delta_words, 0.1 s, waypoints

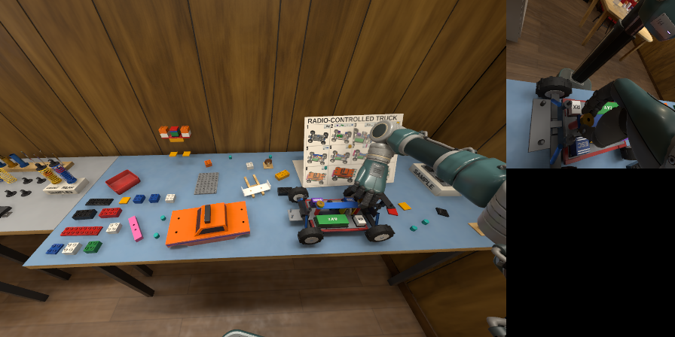R 364 458 339, -2 100 -3, -48 -4 -88, 16, tips 14 28 124, 24 57 125, 7 61 125, -10 43 56, -22 42 51. Base. Camera 1392, 0 67 74, 100 0 0

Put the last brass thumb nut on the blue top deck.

R left 1 down 1 away 1 cw 28 close 15t502518494i498490496m499491496r500500500l500500500 B500500500
